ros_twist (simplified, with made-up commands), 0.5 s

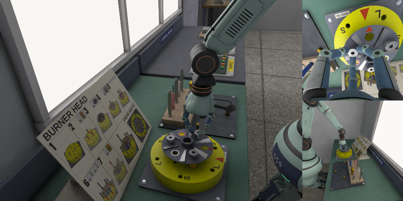R 357 -56 965, 0 -1 -100, 91 41 0, 21, tips 0 -18 146, 17 9 147, -16 10 146. Base. Camera 542 529 1448, -5 -86 -51, -99 9 -5

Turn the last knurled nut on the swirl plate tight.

twist: {linear: {x: 0.001, y: 0.001, z: 0.000}, angular: {x: 0.01, y: -0.01, z: -2.22}}
gripper: {position: 0.007}
thumb: {thumb_x: 0.000, thumb_y: 0.000, thumb_z: 0.000}
index: {index_x: -0.003, index_y: 0.003, index_z: -0.002}
middle: {middle_x: -0.002, middle_y: 0.001, middle_z: 0.002}
cmd_vel: {linear: {x: 0.000, y: 0.000}, angular: {z: 0.000}}
